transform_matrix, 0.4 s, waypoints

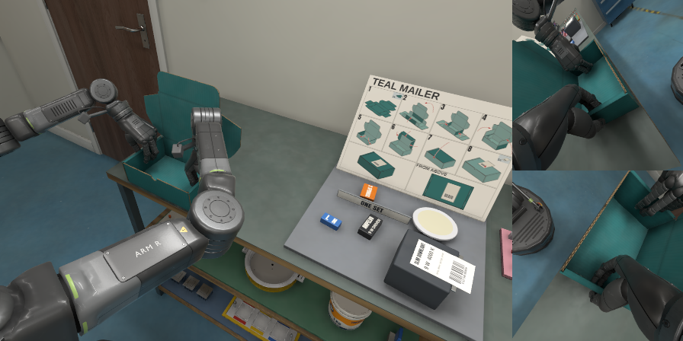R 579 -118 822, -4 -46 -89, 5 88 -46, 15, tips 16 32 123, 23 61 125, 7 63 124, -10 43 56, -22 41 51. L 582 121 843, 3 -1 -100, -6 100 -1, 4, tips 15 -37 124, 24 -55 124, 6 -57 123, -11 -43 56, -22 -42 51. Base. Camera 79 -537 1441, 68 36 -65, 48 -87 3
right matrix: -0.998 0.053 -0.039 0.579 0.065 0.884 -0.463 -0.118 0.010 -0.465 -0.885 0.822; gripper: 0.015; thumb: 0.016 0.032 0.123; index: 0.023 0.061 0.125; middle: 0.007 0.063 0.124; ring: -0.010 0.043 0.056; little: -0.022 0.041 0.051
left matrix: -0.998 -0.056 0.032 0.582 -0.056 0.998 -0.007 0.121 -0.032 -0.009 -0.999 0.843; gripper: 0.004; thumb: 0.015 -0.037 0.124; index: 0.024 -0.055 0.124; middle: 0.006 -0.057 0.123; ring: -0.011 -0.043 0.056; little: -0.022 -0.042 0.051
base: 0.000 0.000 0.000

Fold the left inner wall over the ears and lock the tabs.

right matrix: -0.998 0.051 -0.042 0.580 0.064 0.876 -0.477 -0.119 0.012 -0.479 -0.878 0.818; gripper: 0.001; thumb: 0.016 0.043 0.120; index: 0.023 0.057 0.124; middle: 0.006 0.059 0.123; little: -0.021 0.041 0.051
left matrix: -0.998 -0.058 0.029 0.583 -0.058 0.998 -0.004 0.121 -0.028 -0.006 -1.000 0.841; gripper: 0.001; thumb: 0.019 -0.065 0.111; index: 0.021 -0.044 0.120; middle: 0.005 -0.048 0.119; ring: -0.010 -0.043 0.056
base: 0.004 -0.058 0.066
